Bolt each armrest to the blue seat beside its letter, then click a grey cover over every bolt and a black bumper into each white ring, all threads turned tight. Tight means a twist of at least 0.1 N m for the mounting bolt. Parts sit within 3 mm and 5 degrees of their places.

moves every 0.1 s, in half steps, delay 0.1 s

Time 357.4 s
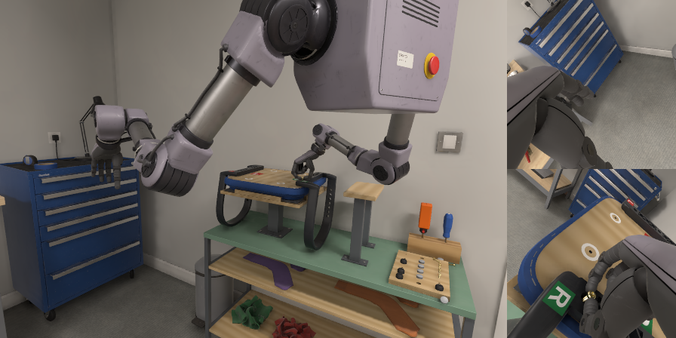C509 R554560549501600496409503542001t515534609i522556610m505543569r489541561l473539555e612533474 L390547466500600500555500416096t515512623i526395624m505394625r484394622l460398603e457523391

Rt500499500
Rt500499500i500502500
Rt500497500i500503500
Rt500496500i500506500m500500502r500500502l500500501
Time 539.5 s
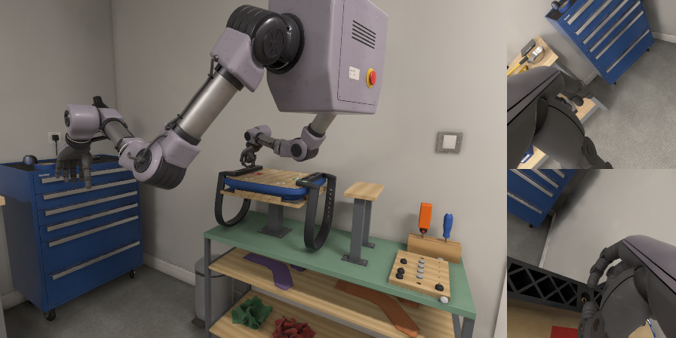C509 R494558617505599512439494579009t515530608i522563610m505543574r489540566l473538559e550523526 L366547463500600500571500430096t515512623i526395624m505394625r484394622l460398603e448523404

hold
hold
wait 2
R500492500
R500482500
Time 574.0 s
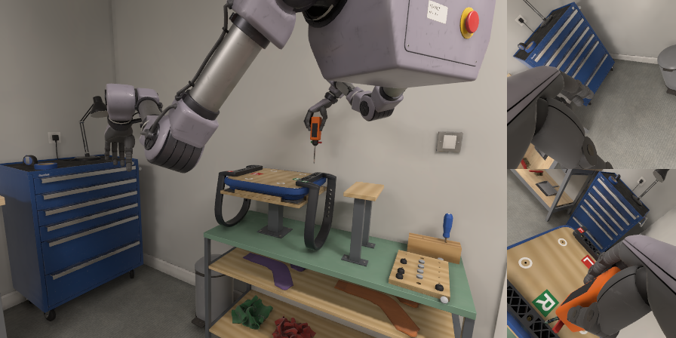C509 R573504578500600501406500534034t524523624i523573626m505571625r487567621l468566609e606482497 L401533466500600500547500412096t515512623i526395624m505394625r484394622l460398603e461509385

R516508532501540498500t501545478
R514508531501540498500
R514510529503540499500
R513510527502538501500
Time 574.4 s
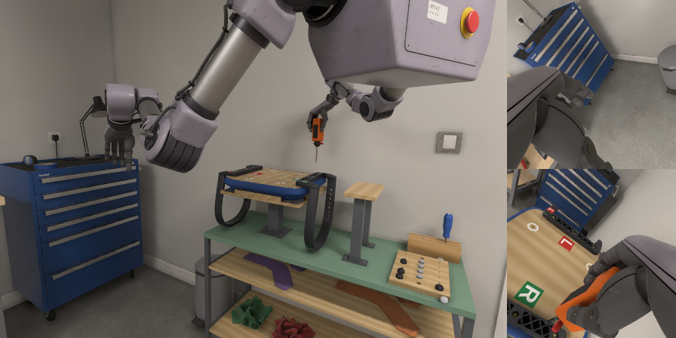C509 R576506584501600500420501559034t525523624i523573626m505570625r488566621l468566609e605483496 L401533466500600500547500412096t515512623i526395624m505394625r484394622l460398603e461509385

R515510527500540500500
R515510527500540500500
R513508527503538499500t501545478
R514512525503538499500
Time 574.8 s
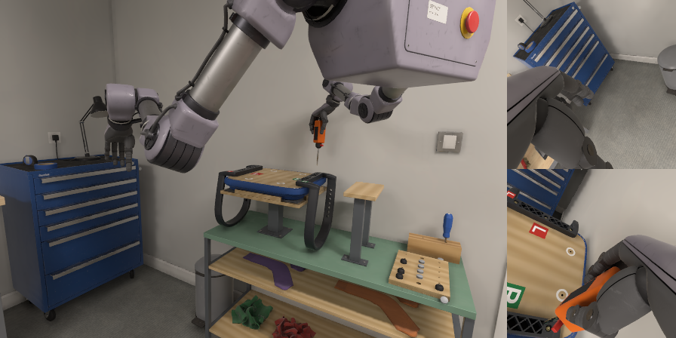C509 R579509590501600500440500580034t526523624i523573626m505570625r488565621l468566609e604484496 L401533466500600500547500412096t515512623i526395624m505394625r484394622l460398603e461509385

R512514524503536499500
R509524516500528500500
R503530508500518500500
R501524503
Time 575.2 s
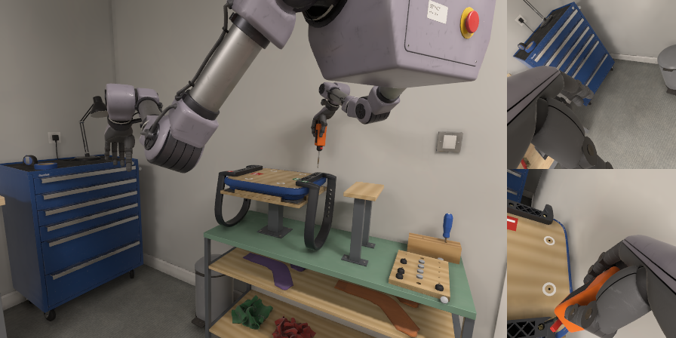C509 R581514593501600500458500591033t528523624i523573626m505570625r488564621l468566609e602485495 L401533466500600500547500412096t515512623i526395624m505394625r484394622l460398603e461509385

hold
hold
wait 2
R500498500
hold
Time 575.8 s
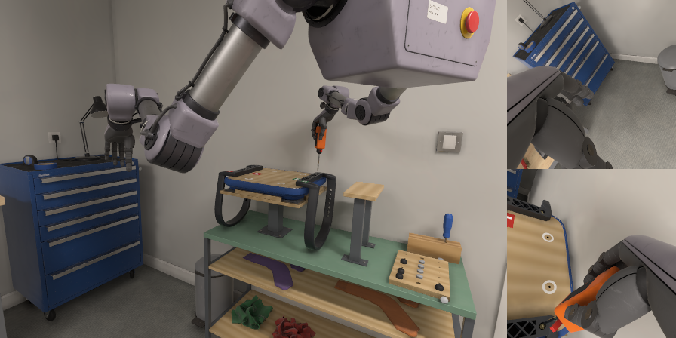C509 R581515593501600500458500591033t528523624i523573626m505570625r488564621l468566609e602486494 L401533466500600500547500412096t515512623i526395624m505394625r484394622l460398603e461509385

R497502497503500497500
R497506492507498494500
R497514490
R500514496
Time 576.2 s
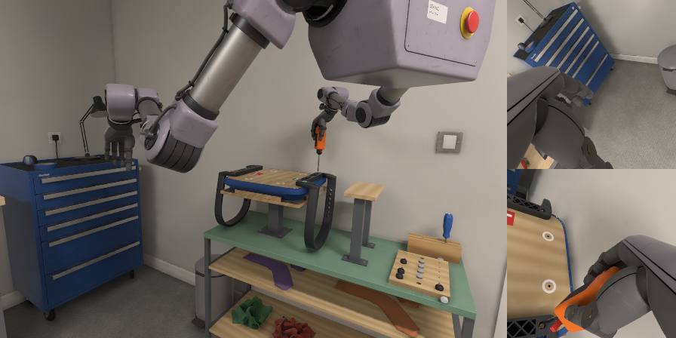C509 R581517592504600503457499590033t528523624i523573626m505570625r488564621l468566609e602489492 L401533466500600500547500412096t515512623i526395624m505394625r484394622l460398603e461509385

R500510500501500498500r500494498
hold
hold
hold
